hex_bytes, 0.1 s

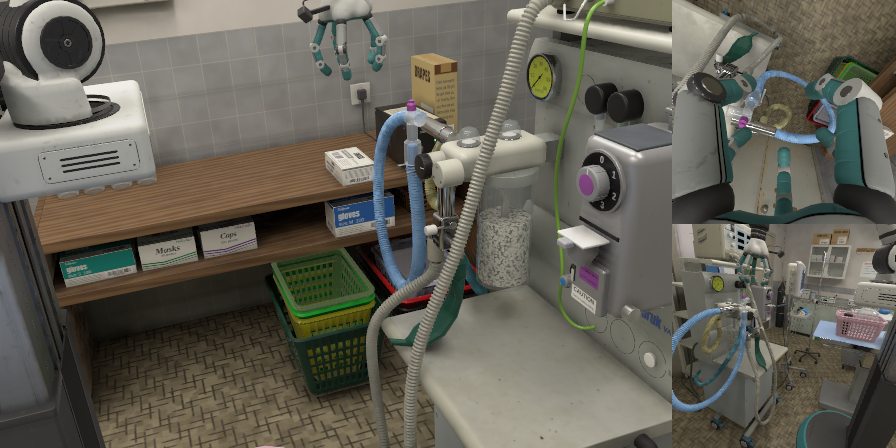R 14 254 1299, 8 100 5, 22 -7 97, 91, tips 0 -59 147, 48 -16 147, 29 41 147, -30 41 147, -48 -16 147. Camera 1521, -3 42 91, 100 7 0

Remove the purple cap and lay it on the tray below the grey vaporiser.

70A8188587DC7D78868CB8008238007D980C8017E77DF80081A7D280082780C801
